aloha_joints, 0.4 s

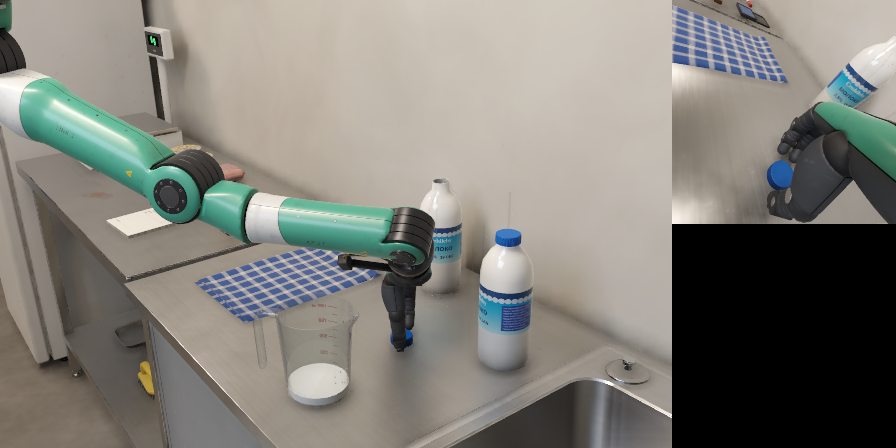R joints 52 57 30 37 -94 -100, 598 -478 935, 0 0 -100, 67 74 0, 53, tips 22 22 153, 34 97 154, 9 94 154. Camera -92 -1353 1587, 50 78 -37, 83 -56 -5
[0.915, 1.003, 0.527, 0.638, -1.642, -1.738, 0.45, 0.022, 0.022, 0.153, 0.034, 0.097, 0.154, 0.009, 0.094, 0.154]

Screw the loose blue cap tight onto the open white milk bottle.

[0.915, 1.003, 0.516, 0.638, -1.632, -1.745, 0.43, 0.022, 0.024, 0.153, 0.034, 0.093, 0.154, 0.009, 0.092, 0.154]
